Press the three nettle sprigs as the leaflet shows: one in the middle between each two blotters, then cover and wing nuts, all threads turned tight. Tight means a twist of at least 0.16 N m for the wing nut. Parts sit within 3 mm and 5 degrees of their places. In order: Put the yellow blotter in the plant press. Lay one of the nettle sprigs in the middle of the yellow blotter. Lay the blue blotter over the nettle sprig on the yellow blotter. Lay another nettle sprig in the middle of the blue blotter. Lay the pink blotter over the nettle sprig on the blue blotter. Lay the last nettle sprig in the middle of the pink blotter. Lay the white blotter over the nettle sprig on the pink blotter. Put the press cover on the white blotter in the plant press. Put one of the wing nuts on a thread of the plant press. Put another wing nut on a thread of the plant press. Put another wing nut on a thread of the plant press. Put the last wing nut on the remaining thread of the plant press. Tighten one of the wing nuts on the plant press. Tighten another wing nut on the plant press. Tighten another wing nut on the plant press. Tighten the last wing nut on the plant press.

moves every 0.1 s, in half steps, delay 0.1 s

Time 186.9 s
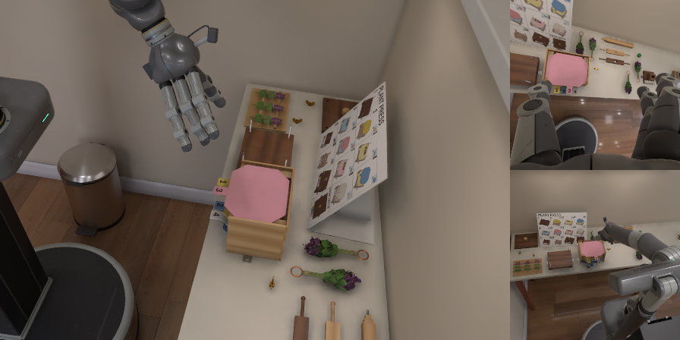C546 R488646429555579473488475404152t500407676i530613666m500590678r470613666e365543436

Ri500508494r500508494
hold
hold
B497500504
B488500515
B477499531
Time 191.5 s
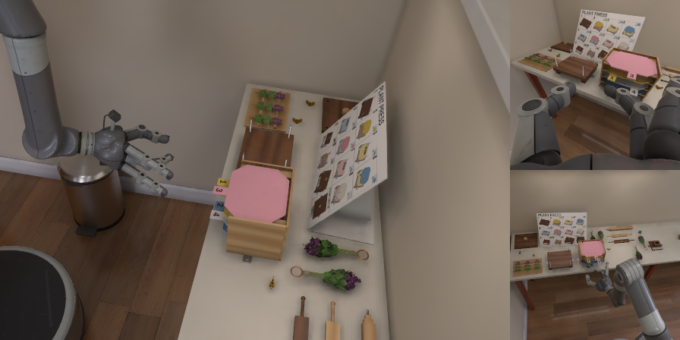C546 R456704461593528525527499404050t500453676i530623658m500526678r470623658e388589452

R493518491t500513500m500496500
Rt500513499
Rt500513499m500498500
Rt500504499i500501499m500494498r500501499
Rt500510497i500498502m500484494r500498502
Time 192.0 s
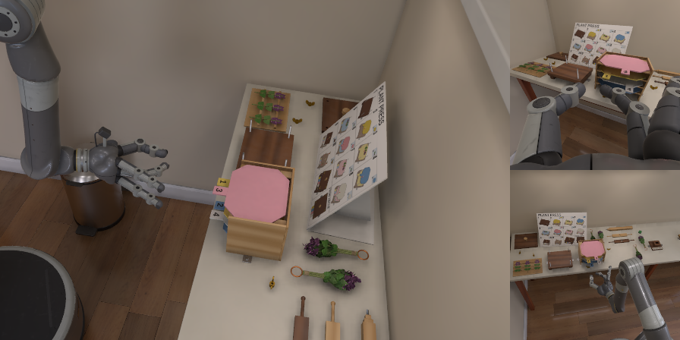C546 R454710458597514521522500402023t500472676i530623658m500519678r470623658e396602442

R500498500498502500500t500502500i500501499m500499500r500501499
R501484504488506502500t500508498i500500499m500493497r500500499
R503470508476512503500t500499501i500503497m500509503r500503497
R502466514468514505500t500501501i500504496m500507502r500504496
R498472516466514505500i500505496r500505496
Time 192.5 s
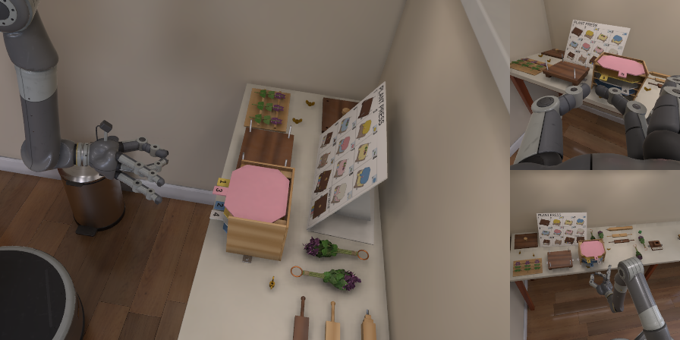C546 R455707458597517515517491402008t500480674i530620661m500511675r470620661e393597447

R495480519466512505500i500505496r500505496
R491486522464512505500
R484492527464510505500i500501499r500501499
R478496530464506505500i500501499r500501499
R474504530464504505500
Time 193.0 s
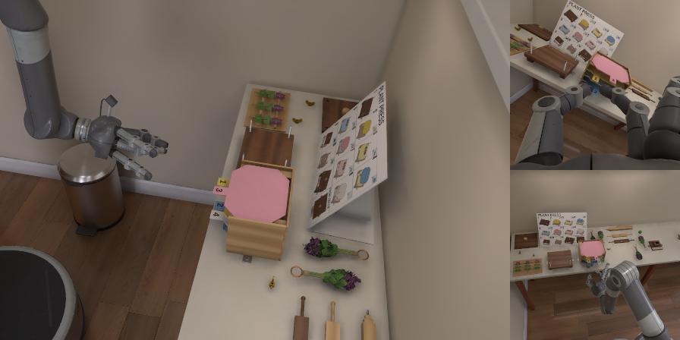C546 R452702463597523498508459409016t500479676i530624658m500518678r470624658e384587462

R471510535464502503500
R463516538464500503500
R457520539464498503500
R451524538466496503500
R447526540466496501500
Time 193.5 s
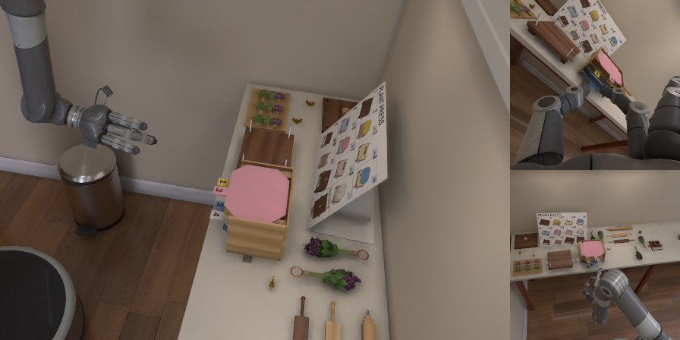C546 R443705473596525489510431429016t500479676i530623658m500518678r470623658e378589477

R443530539465494499500
R439532539465490499500
R435532536467488497500
R432532534467488495500e468560571
R428532533467486495500e462564570
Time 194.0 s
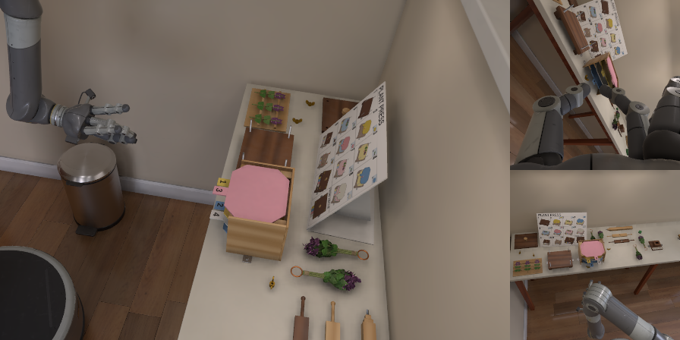C546 R428712482597521489514413453016t500479676i530623658m500518678r470623658e372602497

R428532531469484492500e450566574
R425530527470484490500e436568576
R423526525472484490500e427572569
R420524522472482488500
R426522517474482488500
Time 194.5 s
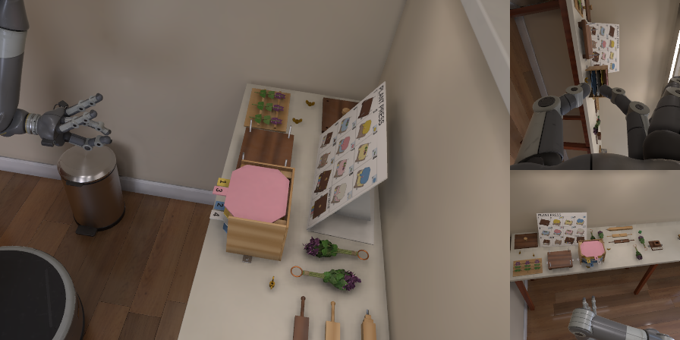C546 R408721491599512498512402484016t500479676i530623658m500518678r470623658e356620517

R453512511484488490500
R484504502
hold
hold
hold
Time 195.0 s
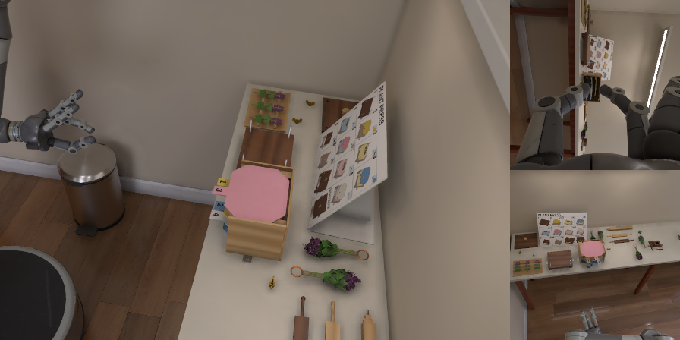C546 R395724494600505508505400500016t500479676i530623658m500518678r470623658e342631525

B500500495
B500500487
B500500476
B500500466
B500500456
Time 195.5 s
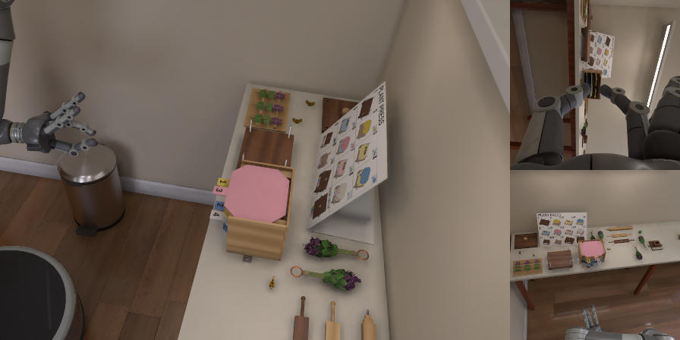C546 R396724492600505505505400500016t500479676i530623658m500518678r470623658e346630523

R502500498 B500500448
B500500441
R500500498498502500500 B500500435
B500500430
B500500426
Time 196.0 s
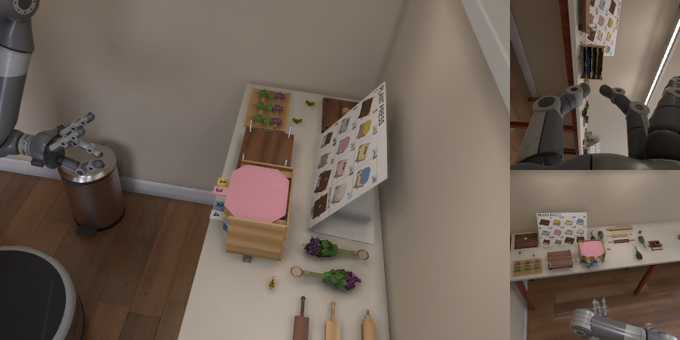C546 R408724467598505482505400499016t500479676i530623658m500518678r470623658e364630510

B500500424
B500500422
B500500422
R500500498 B500500424
B500500427
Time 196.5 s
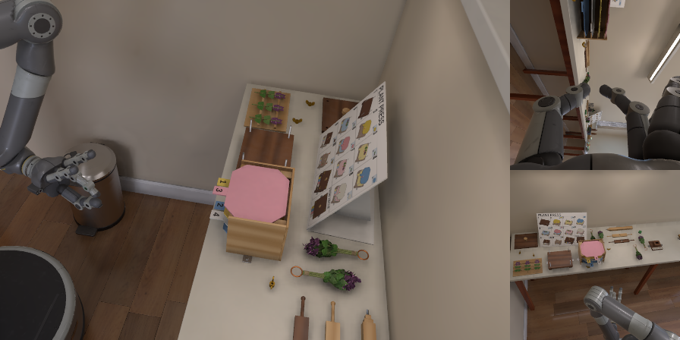C546 R414724432589505454504400498016t500479676i530623658m500518678r470623658e385630486

B499500431
B499500437
B500500443
R500500502 B500500451
B500500460
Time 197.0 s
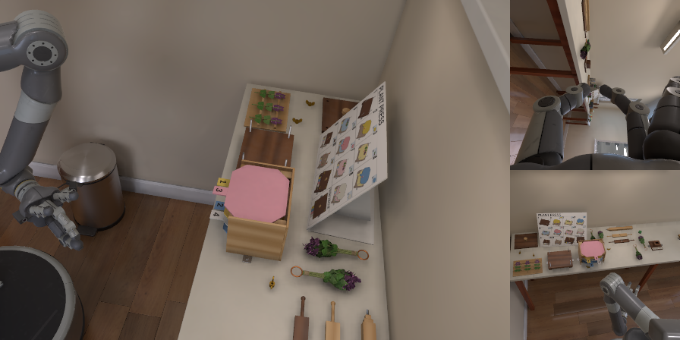C546 R410724401574505433504400497016t500479676i530623658m500518678r470623658e396630461

B500500469
B500500479
B500500489
R500498502502498500500 B502500500
B509500512
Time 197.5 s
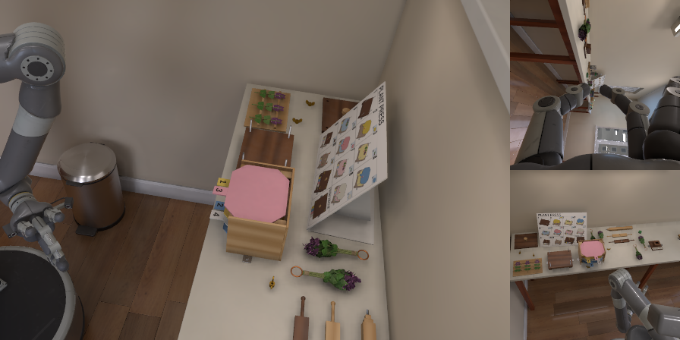C546 R407724389567505426504400497016t500479676i530623658m500518678r470623658e399630450

R502500500500500500500 B518500525
R504502499 B528501537
R502502502 B536501548
B543502556
B548503565
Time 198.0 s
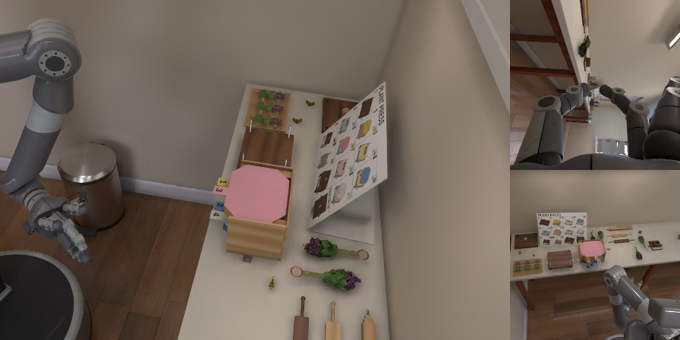C546 R421724396575505434504400496016t500479676i530623658m500518678r470623658e407630455

B553503570
R500500502 B556504572
B557504575
B557504574
B555504571
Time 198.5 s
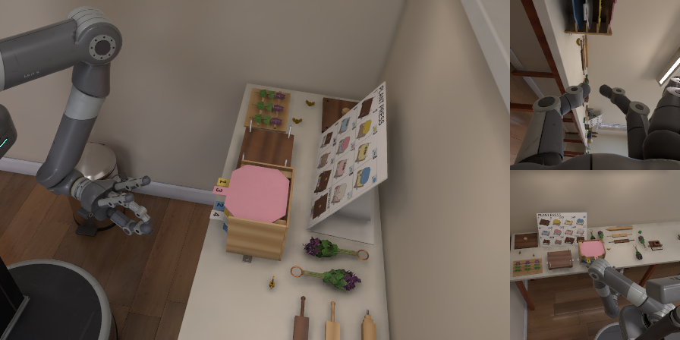C546 R452724420590505456505400498016t500479676i530623658m500518678r470623658e422630473

B551504567
B547503560
B540503550
B533502542
R498498498e505502495 B524501530
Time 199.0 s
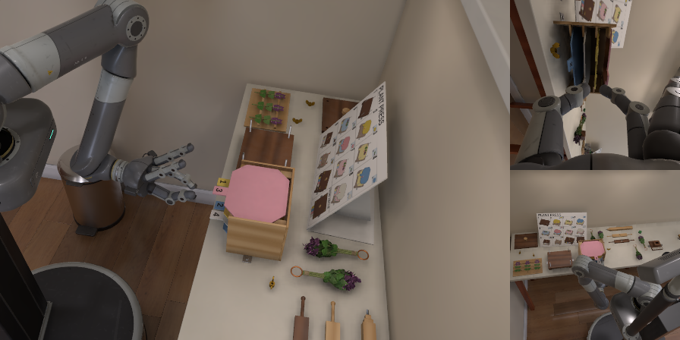C546 R475724449598505480505400499016t500479676i530623658m500518678r470623658e433630493

B515501518
R499498496
hold
hold
hold
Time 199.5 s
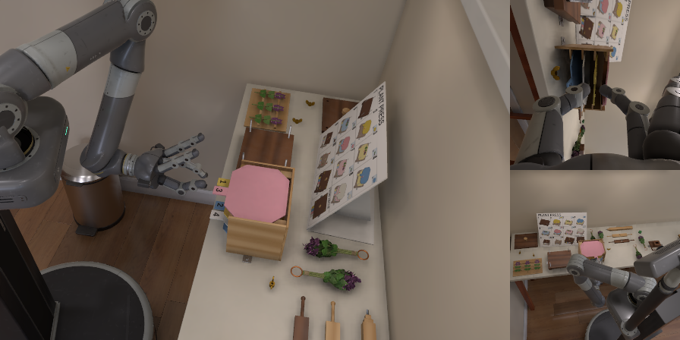C546 R480724457599505486505400499016t500479676i530623658m500518678r470623658e436630498

R502502500
hold
hold
R526502498 B500500500
R550502495
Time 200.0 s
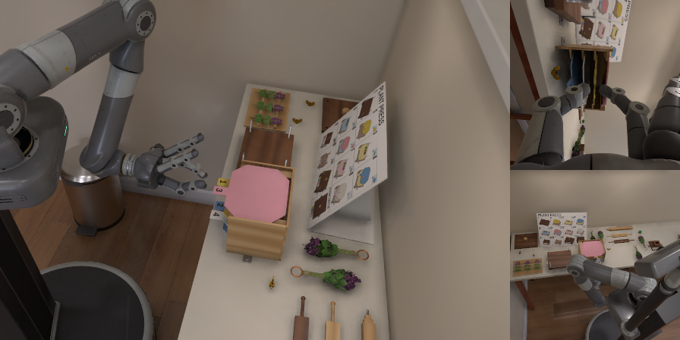C546 R480724457599505486505400499016t500479676i530623658m500518678r470623658e436630498

R556502494e543490465
R546502495e539494466
R536500497
R528498496
R514498496
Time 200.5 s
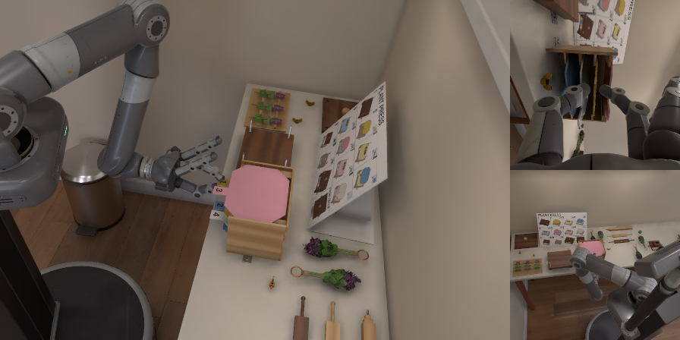C546 R492725456599505486505400499016t500479676i530623658m500518678r470623658e445628490

R504500497
hold
hold
Rt500505500m500496500
hold
Rm500495500
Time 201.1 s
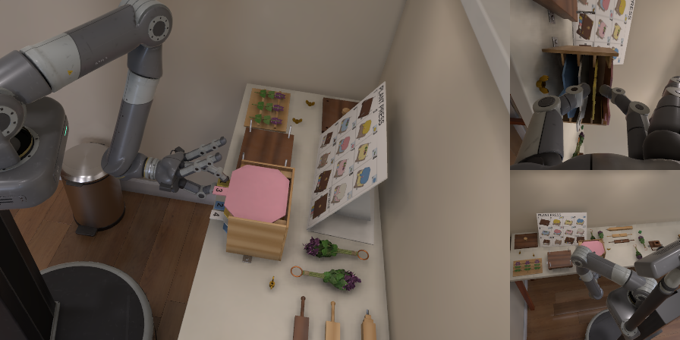C546 R494725455599505486505400499015t500480676i530623658m500518678r470623658e446628489

Rt500505500m500495500
Rt500505500m500495500
Rm500495500
Rt500502500m500495500
Rt500504498i500501499m500493497r500501499
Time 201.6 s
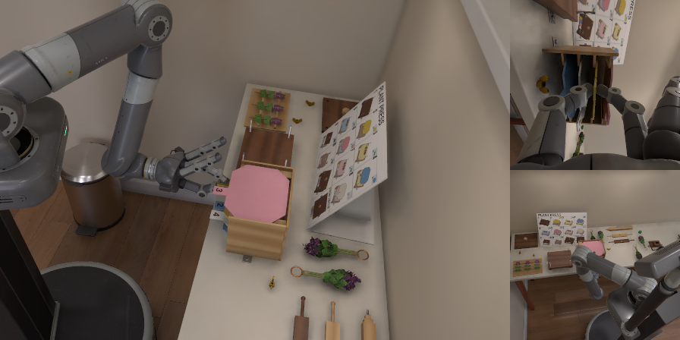C546 R494725455599505486505400499002t500486676i530623658m500511678r470623658e446628489

Rt500512494i500498502m500481490r500498502
Rt500520489i500494505m500471482r500494505
Rt500522489i500491507m500469482r500491507
Ri500491507m500469482r500491507
R488500502i500492506r500492506
R466500505i500492505r500492505
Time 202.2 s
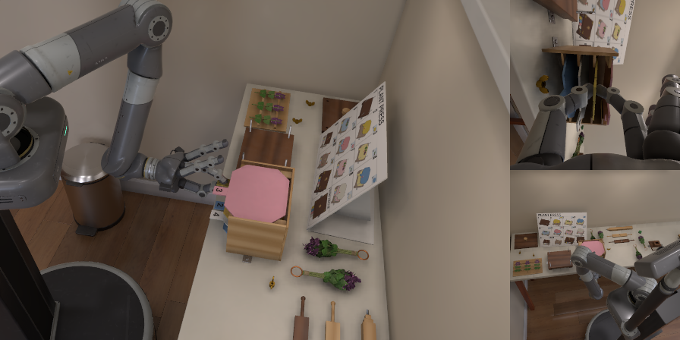C546 R494725455599505486505400499000t500488675i530616664m500509677r470616664e446628489

R447500508i500492505r500492505e464512532
R435500512500500498500i500493504r500493504e455516539
R427500511i500493504r500493504e436522548
R417498512499500496500i500493504r500493504e423522554
R409498513e415524551
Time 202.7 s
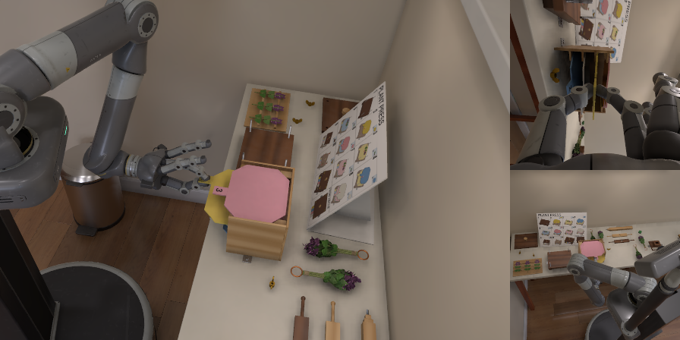C546 R482725457599505486504400499000t500488675i530605671m500509677r470605671e435631498

R405498514499502496500i500496502r500496502e410518548
R403498512499502496500e409516542
R401496515499502496500e404516534
R411492525i500498501r500498501e413498527
R430486545e433482514
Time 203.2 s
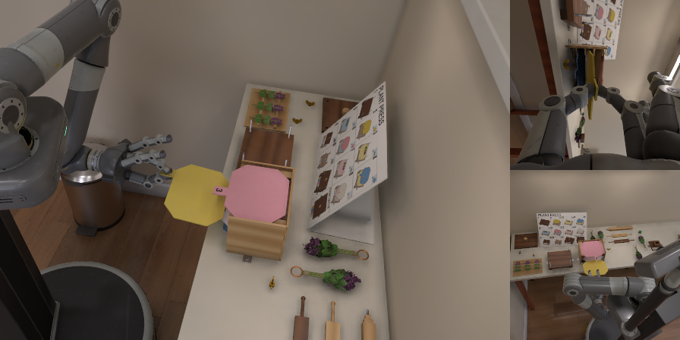C546 R456724461599502486502400499000t500489675i530598675m500509677r470598675e409636511

R459480565e466462503
R494474584e503444493
R518470594e522442487
R524470596e526448484
R526470593500498500500e528454484
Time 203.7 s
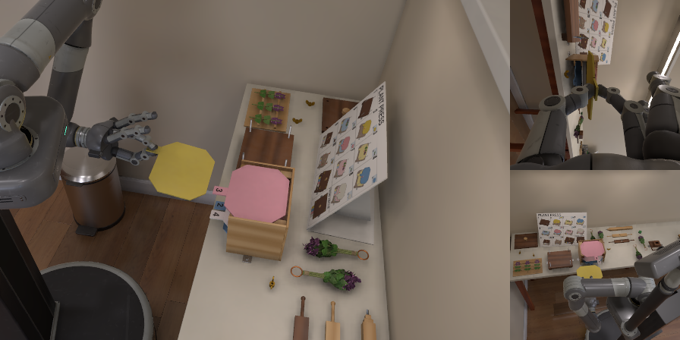C546 R444718480599501485501400500000t500489675i530597676m500509677r470597676e403625511

R530472593e532462483
R542478591500498500500e538474482
R551486585500498502500e549486479
R562492580e557496477
R571498572e561510477
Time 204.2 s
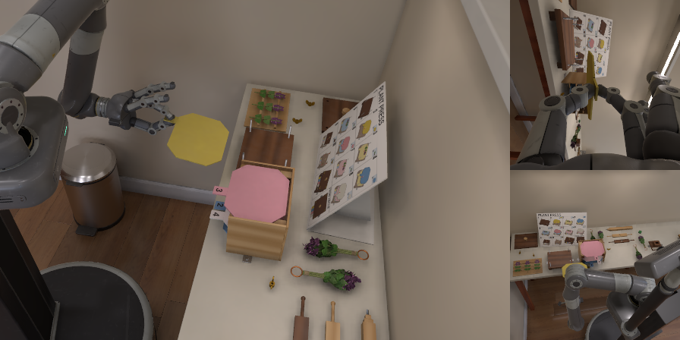C546 R454711506599502485502400500000t500489675i530597676m500509677r470597676e414616506

R578502565500498500500e567518474
R583508558500498502500e567524472
R590512545e574528465
R593520527500496502500e575534461
R596524508501496504500e578534452
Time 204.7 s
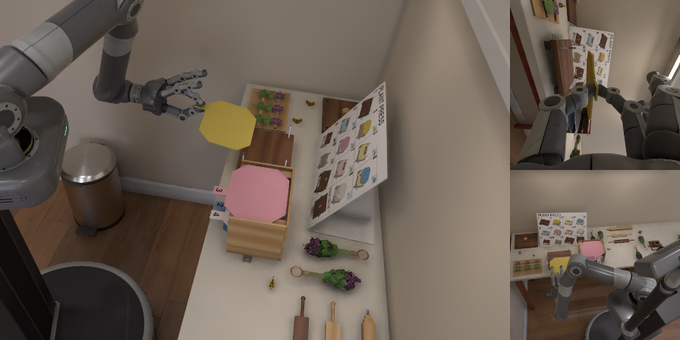C546 R476712523599503484503400500000t500489675i530597676m500509677r470597676e432621499

R598528494e577534446
R575524489
R535512493
hold
hold
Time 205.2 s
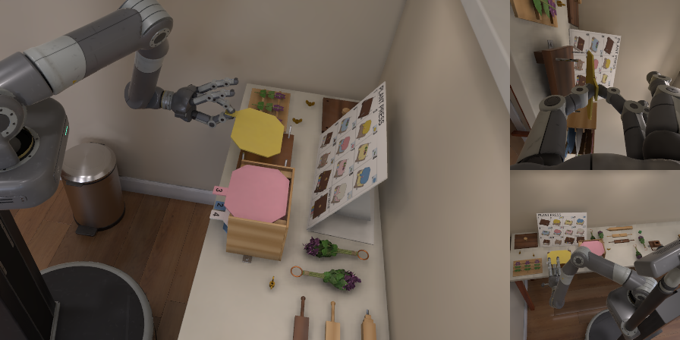C546 R496718523599505485505400500000t500489675i530597676m500509677r470597676e447628489

hold
hold
R519514495
R537528492
R541536492
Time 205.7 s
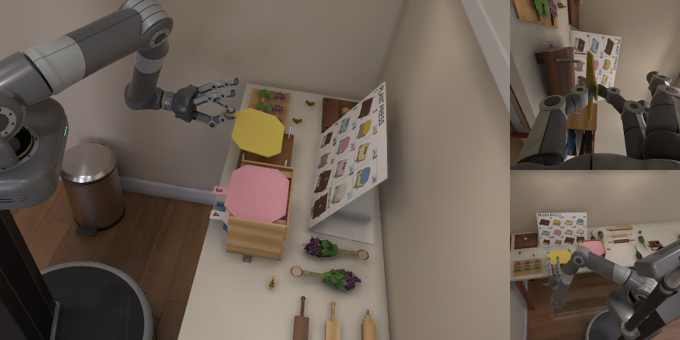C546 R498719523599505486505400500000t500489675i530597676m500509677r470597676e448629488

R532538495e516538487
R516540498e511542492
R506542497500500502500e506538497
R500538500501500508500
R496534501502498514500
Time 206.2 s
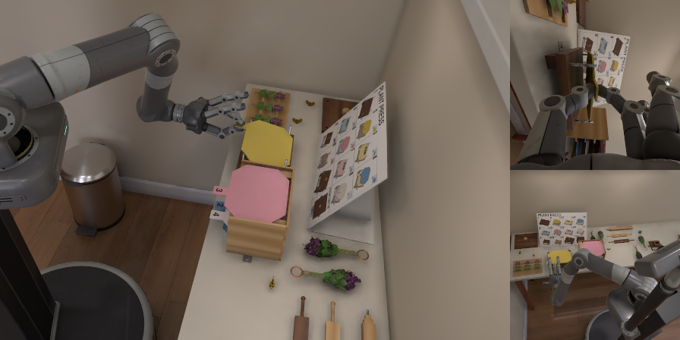C546 R505730522599505485505400500000t500489675i530597676m500509677r470597676e451640486

R494532499503498518500
R496530499503500518500
R498526500502500512500
R498520500
R500510500
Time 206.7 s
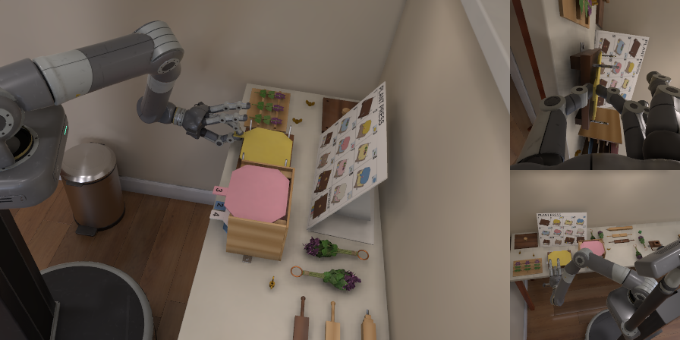C546 R504739522597518486518402498000t500488675i530597676m500509677r470597676e453642483

R500502500
hold
R500500500501500504500
hold
hold
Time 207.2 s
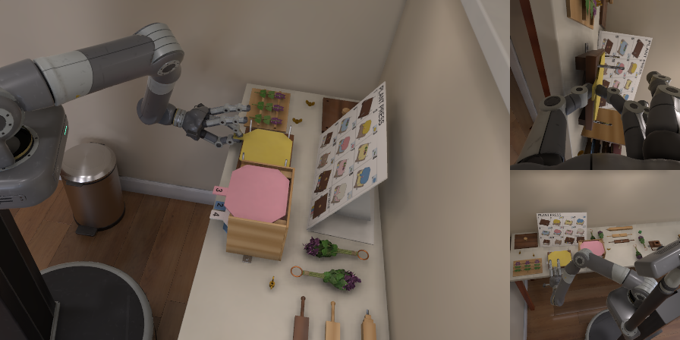C546 R504740522597519486519402498000t500488675i530597676m500509677r470597676e453643483

R500500498500500500500t500516492i500499500m500476487
Rt500505498m500491497
Rt500499500i500501500m500501500
Rt500498500i500501500m500502500
Rt500498500m500503500
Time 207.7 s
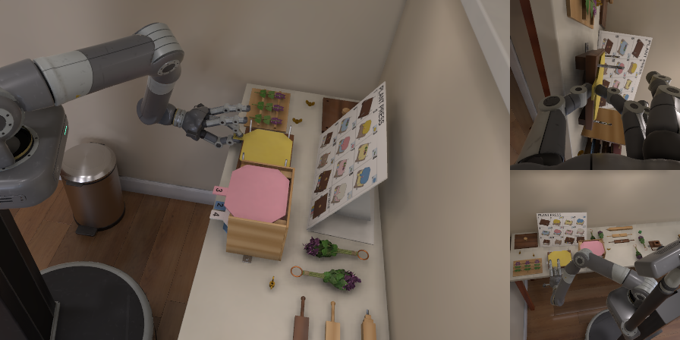C546 R504740522597519486519402498001t500486676i530597676m500510678r470597676e453643483

Rt500497500m500504500
Rt500495499i500513492m500506500r500513492
Ri500520487r500520488
Rt500497500i500520487r500520487
Ri500516489r500515489
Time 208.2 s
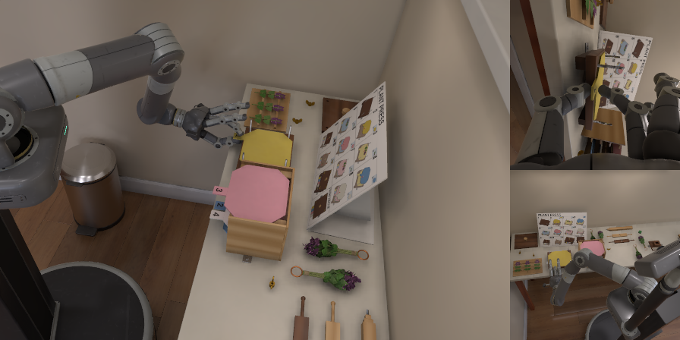C546 R504740522597519486519402498011t500481675i530607670m500516677r470607670e454643483

R496500501i500510492m500501501r500510492
R478500503i500506495e497506505
R458496506r500504497
R449484508500500502500i500502498
R451470507501500506500
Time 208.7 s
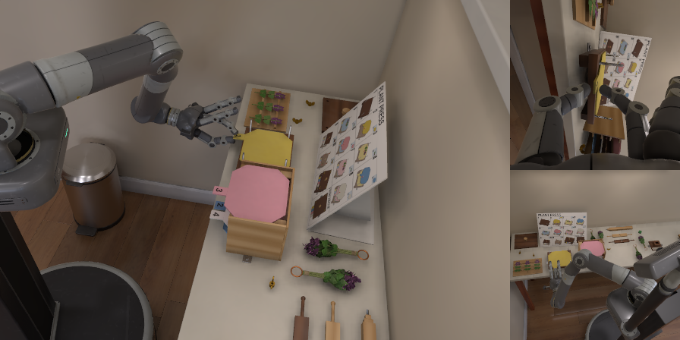C546 R499740523597520486519402498015t500480676i530624658m500518678r470624658e452643484

R460442506502500512500r500501499e505434491
R468412505503502520500e518404469
R474398502503502524500r500502498e520392455
R474396504503502524500e516396447
R474396504503502524500e510400444
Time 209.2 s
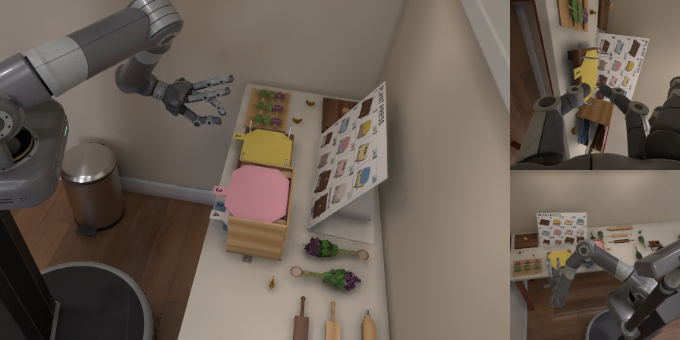C546 R488722524593533487533406495015t500480676i530624657m500518678r470623659e454622480

R476404503503500522500e506412445
R486440502502500512500e501450465
R496480501
R502500502498502500500
R502500500r500503497
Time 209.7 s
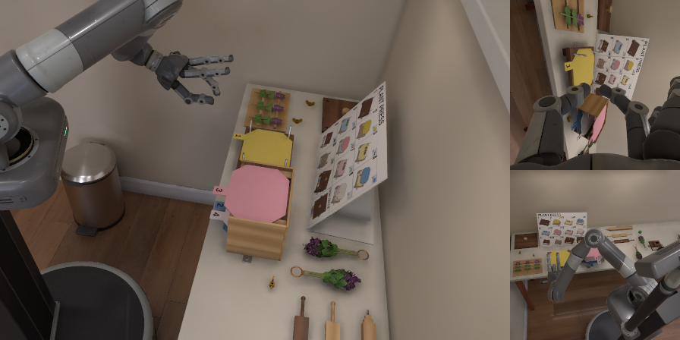C546 R483703525587547488547412493015t500480676i530625657m500518678r470623659e456604468

hold
hold
hold
Rt500497502m500503501
Rt500479506m500521505
